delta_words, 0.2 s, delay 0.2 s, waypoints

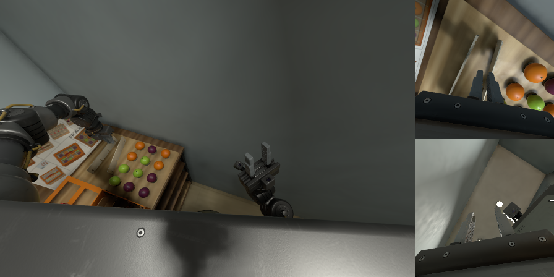R 122 301 158, -29 -94 19, -84 15 -51, 40. L -564 681 433, 0 100 0, 100 0 1, 10. Base. Camera 782, 0 83 56, 100 0 0

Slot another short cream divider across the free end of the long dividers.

R right 2 up 1 near 4 tipaway 0 L right 1 up 3 near 2 cw 1
